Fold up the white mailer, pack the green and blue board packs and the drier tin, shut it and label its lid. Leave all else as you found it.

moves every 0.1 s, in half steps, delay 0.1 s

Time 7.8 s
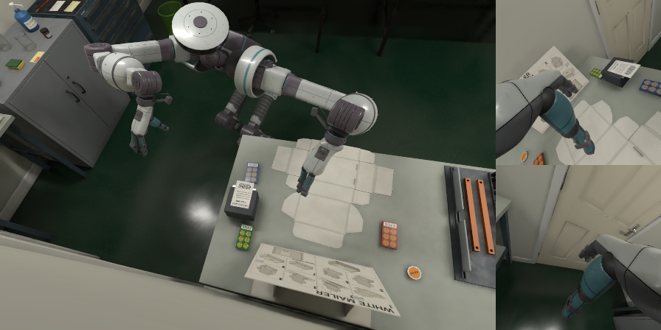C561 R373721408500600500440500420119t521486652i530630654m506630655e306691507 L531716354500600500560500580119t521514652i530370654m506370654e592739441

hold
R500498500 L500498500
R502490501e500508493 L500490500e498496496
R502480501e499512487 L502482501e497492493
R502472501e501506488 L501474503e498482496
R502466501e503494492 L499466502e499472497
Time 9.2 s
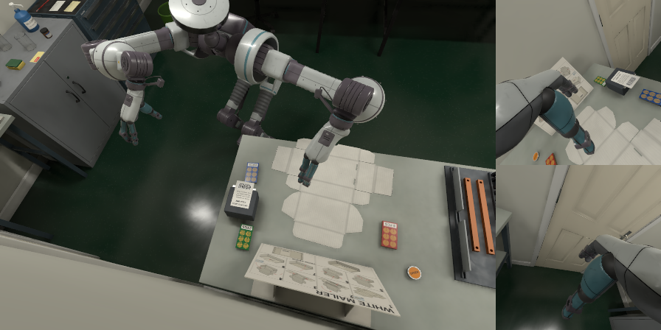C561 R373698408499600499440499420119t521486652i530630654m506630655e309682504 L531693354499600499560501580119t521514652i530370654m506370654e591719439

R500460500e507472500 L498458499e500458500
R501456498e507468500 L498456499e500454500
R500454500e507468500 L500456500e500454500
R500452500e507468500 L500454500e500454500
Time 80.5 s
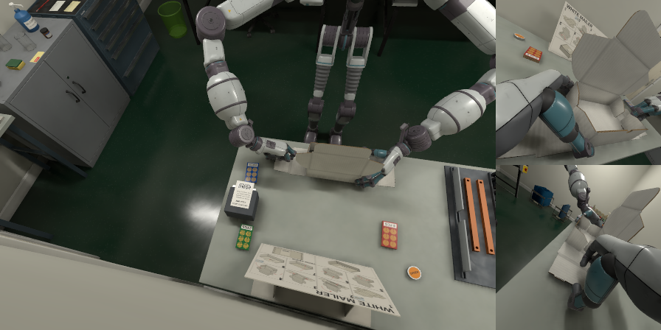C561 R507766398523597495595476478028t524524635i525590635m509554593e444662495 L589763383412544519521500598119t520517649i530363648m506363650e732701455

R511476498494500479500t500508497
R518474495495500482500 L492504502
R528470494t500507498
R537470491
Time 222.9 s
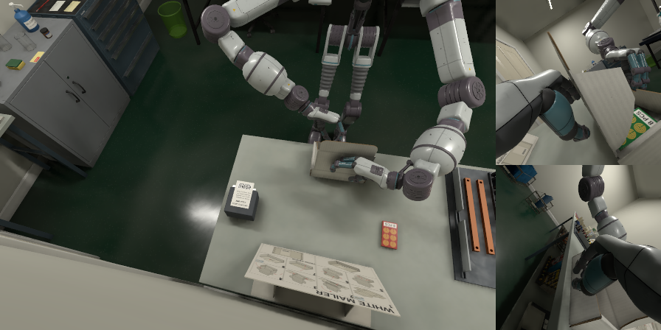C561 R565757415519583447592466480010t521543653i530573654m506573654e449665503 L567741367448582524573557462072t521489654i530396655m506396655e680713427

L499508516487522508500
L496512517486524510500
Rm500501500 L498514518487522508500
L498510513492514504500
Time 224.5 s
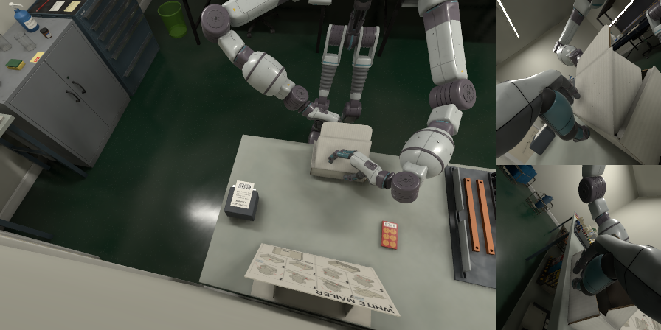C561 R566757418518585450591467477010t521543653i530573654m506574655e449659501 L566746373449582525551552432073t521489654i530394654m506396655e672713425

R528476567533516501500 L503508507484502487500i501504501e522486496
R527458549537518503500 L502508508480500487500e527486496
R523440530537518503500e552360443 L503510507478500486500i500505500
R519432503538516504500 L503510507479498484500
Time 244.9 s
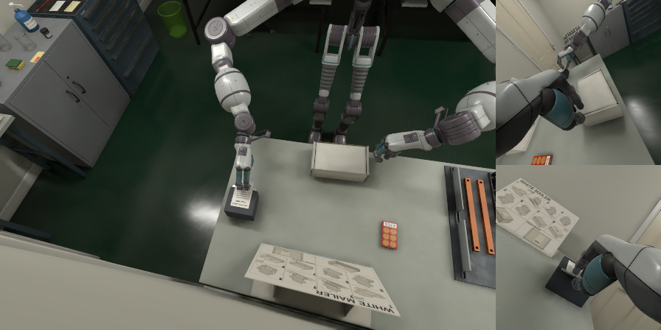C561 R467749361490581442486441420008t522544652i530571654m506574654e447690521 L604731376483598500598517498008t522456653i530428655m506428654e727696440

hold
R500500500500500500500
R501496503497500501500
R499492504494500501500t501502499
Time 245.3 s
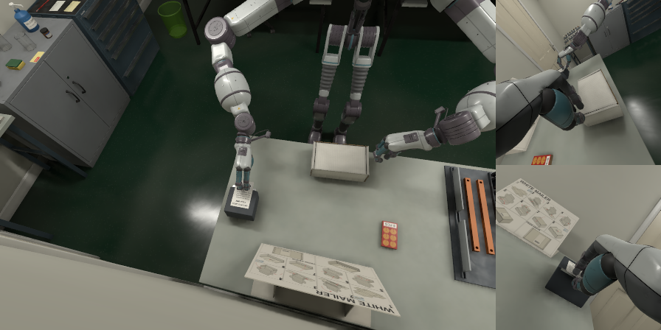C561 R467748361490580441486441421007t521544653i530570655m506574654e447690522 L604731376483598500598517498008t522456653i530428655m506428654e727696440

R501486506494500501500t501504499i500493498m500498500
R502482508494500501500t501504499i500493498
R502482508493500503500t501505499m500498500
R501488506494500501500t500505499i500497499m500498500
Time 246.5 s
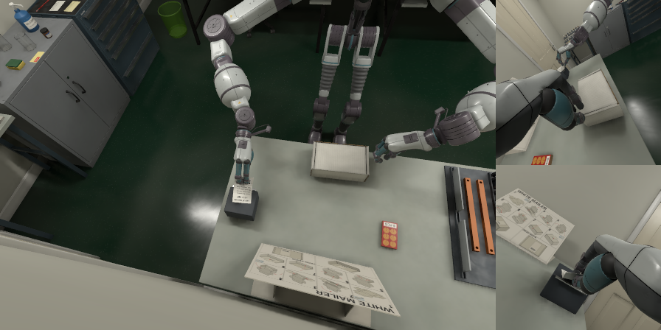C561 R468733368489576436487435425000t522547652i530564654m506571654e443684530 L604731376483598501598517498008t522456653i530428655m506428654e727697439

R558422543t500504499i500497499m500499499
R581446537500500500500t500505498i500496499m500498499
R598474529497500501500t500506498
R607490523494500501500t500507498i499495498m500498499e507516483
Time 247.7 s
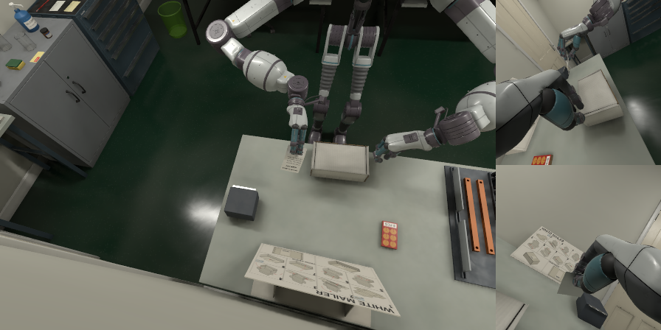C561 R530721385487569429487428432000t521548652i530563654m505569654e451696516 L604732376483598501598517498008t522456653i530428655m506428654e727697439

R610502518492500502500e548554438
R610504518492500502500t501510497i499492497m501496499e553556439
R610504518e559556436
R610500518496502502500e565552435
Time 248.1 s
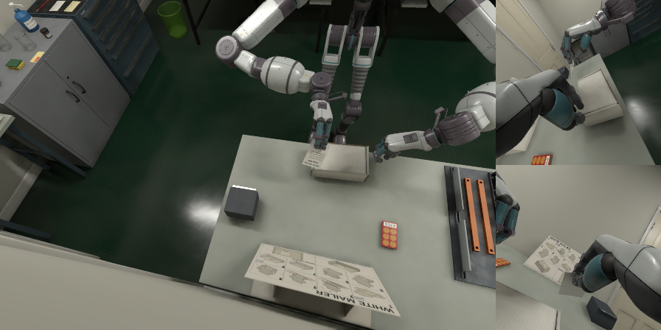C561 R550722389486565426488424436000t522548653i530563654m506569654e462708503 L604732376483599501598517498008t522456653i530428655m506428654e727697439

R587502514497500501500e555540450
R543500507
R509502501500500500500
hold
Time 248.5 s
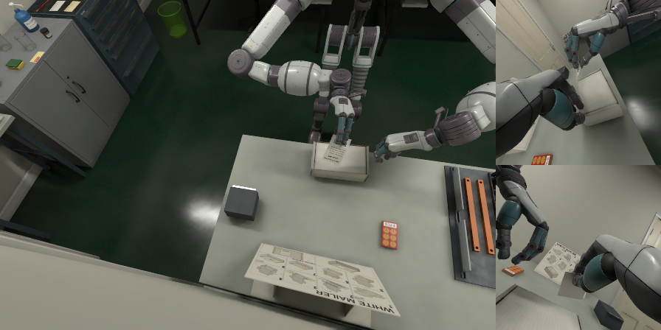C561 R565722391485564425488423437000t521548653i529563654m506568654e469713497 L604732376483598501598517498008t522456653i530428655m506428654e727697440

hold
hold
R497506501498496484500 L464512503498504484500
R492512502497494472500 L426524506497508469500e417486440
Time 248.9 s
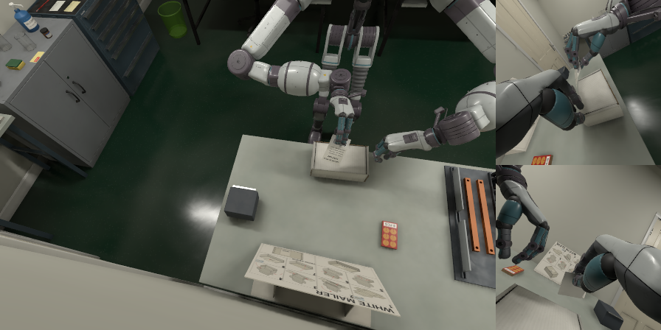C561 R565722391489564424486424437000t522548653i529563654m506568654e469713498 L602732376486599500599514497008t521456653i530428655m506428654e724696438

R484518502497494464500 L403530508497512462500e390482427
R483518501497494464500 L410528505496510463500e391482437
R492528502498494474500 L446518505497506476500
R499534504497496486500e495512526 L484502502
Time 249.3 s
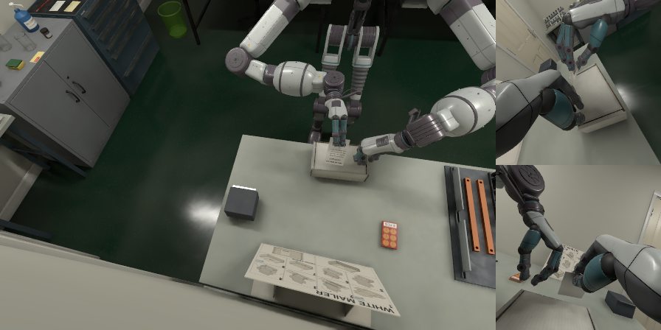C561 R563726391505564423472428437000t521548653i529563654m506568654e466716507 L586738377509600499599491490008t521456653i530428655m506428654e704693425

R507540514496498495500e502518523
R509540523494500498500e503522524 L504500501
R504542529490500501500e507524526 L498500499500500500500
R502544530489500502500e507526529
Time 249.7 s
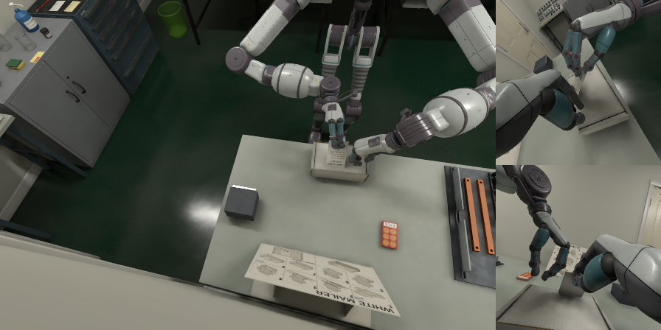C561 R565734395509561421469427439000t521548653i529563654m506568654e466720512 L587738377510599499599490490008t521456653i530428655m506428654e704693425

R504546527488500504500e510528528
R507544522488500504500e511526524
R506530513492500502500e507518514
hold
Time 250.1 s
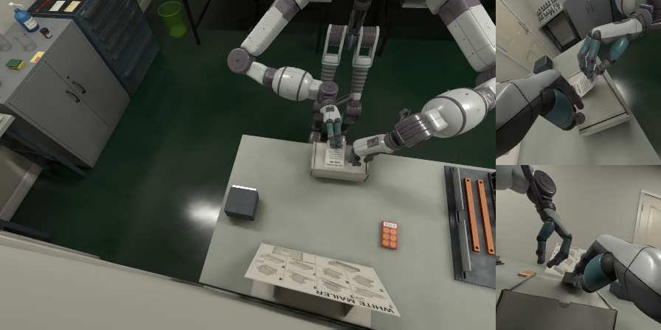C561 R565743400508554416471421446000t521548653i529563654m506568654e468725516 L586738377511599499599489490008t521456653i530428655m506428654e703693425

hold
R498500499 L500500500
hold
hold
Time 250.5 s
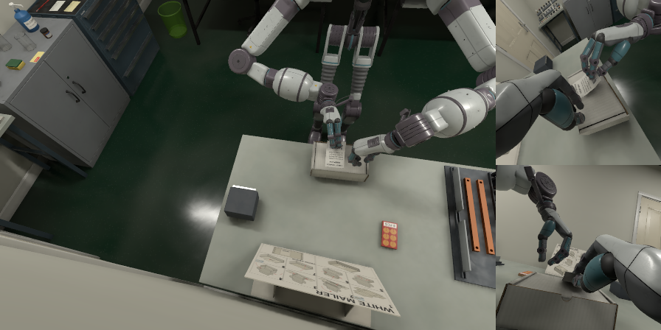C561 R565743400508554416471421447000t521548653i529563654m506568654e468725517 L586738377511599499599489490008t521456653i530428655m506428654e703693425

L469504511
L437506518
L420508523
L423512521
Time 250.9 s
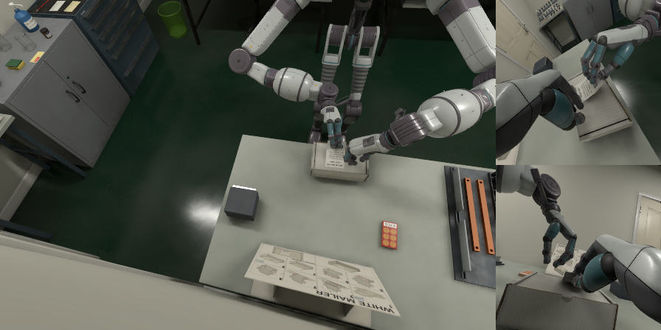C561 R565743400508554416471421446000t521548653i529563654m506568654e468725516 L578739379511599499599489490008t521456653i530428655m506428654e696695422

L437528523e453512491
L455544518
L476546508
L492538502
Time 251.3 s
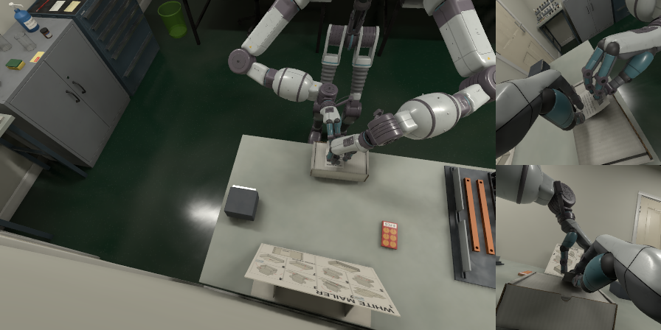C561 R565743400508554416471421446000t521548653i529563654m506568654e468725516 L566746383511599499599489490008t521456653i530428655m506428654e688699421

L500520500
hold
Li500497501m500499501
hold
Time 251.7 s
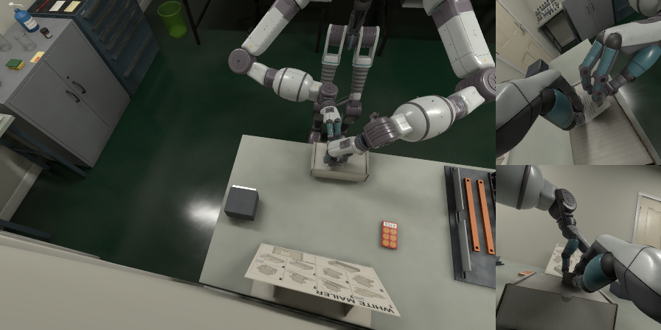C561 R565743400508554416471421447000t521548653i529563654m506568654e468725516 L565748383510599499599490490007t521456653i530430654m506429654e688699422

Rt501507497i500495498 Li500496501
Rt500502499i500498499m500499499 Li500495502m500498502
R500498500t500499500i500501500m500501500
Li500494502m500497502
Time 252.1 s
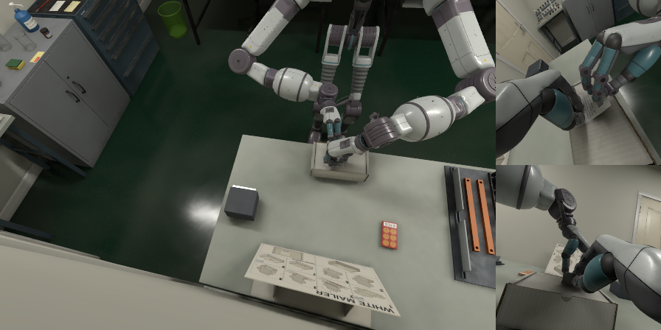C561 R565743400508554416471421446000t521547653i530563654m506568654e468725516 L565748383510600499599490490006t522456653i530430654m506429654e688700422

Ri500501500m500502500
Rt500499500i500502500 Li500493502
Rt500497500i500503500m500503500 Lm500497502
Rt501493499i500509500m500507500 Li500493502
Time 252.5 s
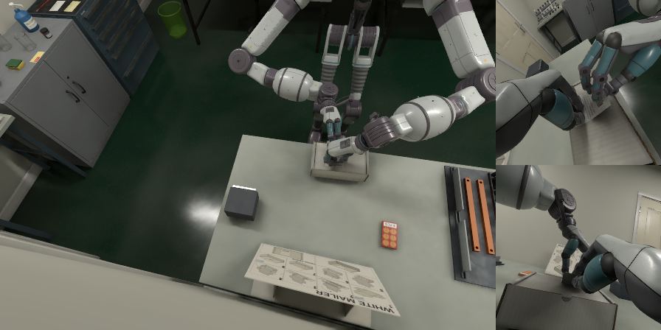C561 R565743400508554416471421447001t521546653i530565654m506570654e468725516 L565748383510600498599490490007t522456653i530430654m506429654e688700422

Rt501489500i500513501m500509501 Li500492502m500497502
Rt501490499i500510500m500506500 Lm500496502
Ri500506500m500502500
Rt502496500 Li500491502
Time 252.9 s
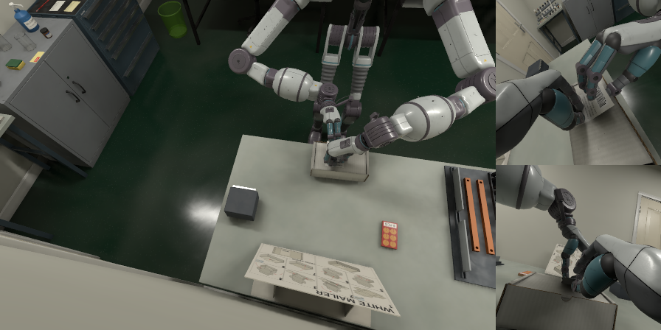C561 R565743400508554416471421447022t520534653i530577655m506578654e468725516 L565748383510599498599490490007t522456653i530429654m506428654e688699422

Rt503499500 Li500491503
hold
R502498501t503502500 Li500491503
Lm500496502
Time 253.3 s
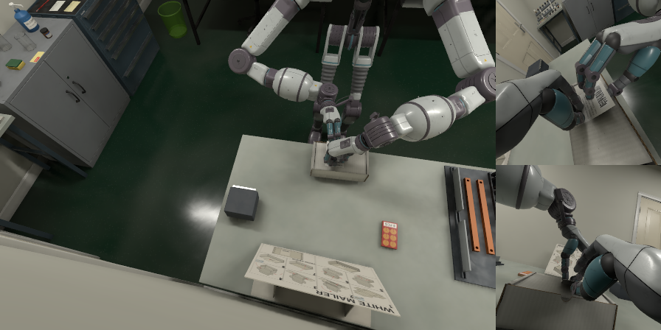C561 R565743400508554416471420447025t520533653i530578654m506578654e468725516 L565747383510599499599490490008t522456653i530429654m506428654e688699422

R502498501t503503500
Rt503503501
R501498503 Li500490502
R502498511t503502501
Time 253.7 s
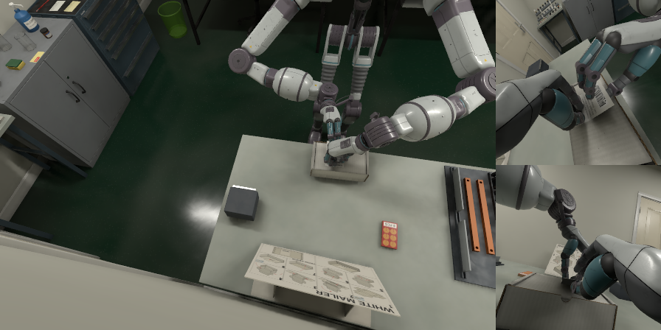C561 R565742400508554416471421447021t521536653i530578654m506578654e468725517 L566747383510599499599490490008t522456653i530429654m506428654e688699422

R504496519 Lm499497502
R507494526 Li500490503
R503490531500498500500t503500499i500501500m500502500 L501514498
R480482530504486505500t503496499i500505500m500505500e455452528 L502502497
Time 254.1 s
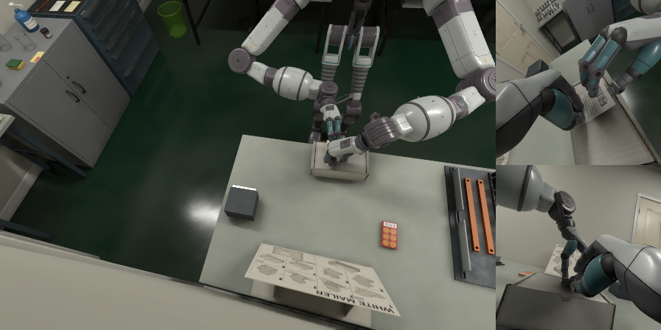C561 R565742404508553416471420447022t522536654i530578654m506578654e467725519 L565747384510600499599490490008t522456653i530427655m505428655e688699422

R453472527508472513500t501492499i500508500m500508500e418404547 L502490497m500496502
R433468513512466515500t498489500i500511501m500510501e411380558 L501486506
R431472509512464515500t498489500i500511500m500511501e419380564 L502486518i500503499m501502499
R431472502512462515500t498489500i500511500m500511500 L509492540i500508498
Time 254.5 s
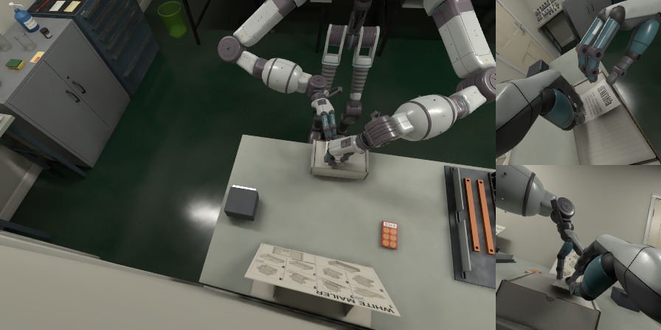C561 R556737408518559421489422439040t523527653i530588655m506587654e451704529 L565745384510599499599489490014t522456653i530419657m505424657e689698421

R430476497512462515500t499492500i500509500m500509500 L515500553i500508498m500503498
R430476489510462514500 L511510538
R430478487512464515500 L503520517
R426480484511464517500 L499526504
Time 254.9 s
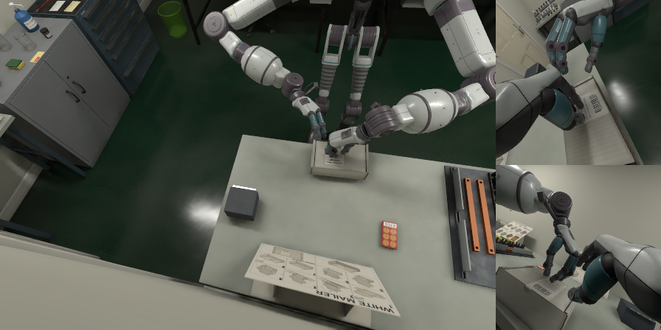C561 R543732407530567432515426434059t522518653i530598655m506598655e442686540 L568746393511599498599489490009t522456653i530427655m506427654e693700423

R426478484509464516500 L498522499
R428480486512464515500 L501514498
R429480484512466515500
R418476482509474511500e500508514 L504498498
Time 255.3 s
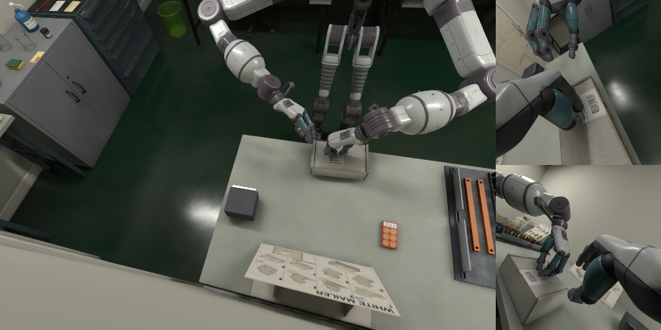C561 R528728405537575446540434436059t522518653i530598655m506598655e439679545 L567748393510599499599490490007t522457653i530429654m506428654e692701424

R416476482506484506500e502512516 L503486499
R443484488503492502500 L503480507i500499500
R479490496 L503480517
L509494540
